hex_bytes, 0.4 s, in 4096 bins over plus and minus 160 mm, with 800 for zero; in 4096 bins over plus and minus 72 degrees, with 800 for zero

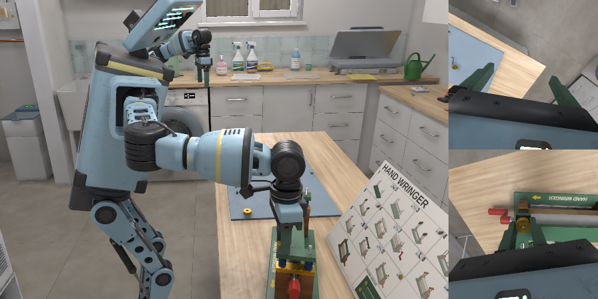R 127 512 669, 1 100 0, -8 1 100, 27. L -105 354 1698, 0 100 0, -32 0 95, 110. Base. Camera 689, -1 38 92, 100 1 0

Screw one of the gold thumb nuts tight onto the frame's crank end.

8008008007FD7FF60C9EB800800800800800800000800800800
